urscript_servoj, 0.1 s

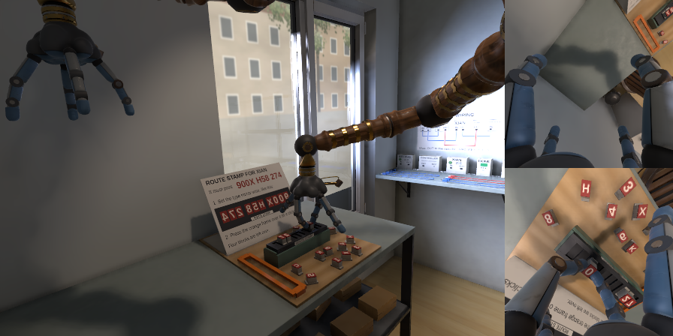R joints 57 73 -105 101 71 -79 -41, 648 -304 97, 0 0 -100, 2 100 0, 15, tips 0 -17 179, 139 0 164, 0 18 179, -141 0 162. L joints -31 108 84 80 -106 -98 40, 763 340 534, 0 0 -100, 0 -100 0, 195, tips 0 110 179, 110 0 179, 0 -110 179, -110 0 179. Torso joints 452. Base. Camera 43 412 483, 78 -60 -18, -62 -78 -8
servoj([0.9989, 1.2804, -1.8265, 1.7691, 1.2310, -1.3862, -0.7116]) # right
rq_move(235) # right
set_thumb([0.000, -0.017, 0.179]) # right
set_index([0.139, 0.000, 0.164]) # right
set_middle([0.000, 0.018, 0.179]) # right
set_ring([-0.141, 0.000, 0.162]) # right
servoj([-0.5473, 1.8768, 1.4737, 1.3882, -1.8548, -1.7152, 0.6941]) # left
rq_move(0) # left
set_thumb([0.000, 0.110, 0.179]) # left
set_index([0.110, 0.000, 0.179]) # left
set_middle([0.000, -0.110, 0.179]) # left
set_ring([-0.110, 0.000, 0.179]) # left
set_torso([0.452])
set_base([0.000, 0.000, 0.0000])

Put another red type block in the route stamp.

servoj([0.9979, 1.2765, -1.8294, 1.7647, 1.2272, -1.3831, -0.7137]) # right
rq_move(240) # right
set_thumb([0.000, -0.016, 0.178]) # right
set_index([0.142, 0.000, 0.161]) # right
set_middle([0.000, 0.017, 0.178]) # right
set_ring([-0.142, 0.000, 0.161]) # right
set_base([0.000, 0.000, -0.0003])
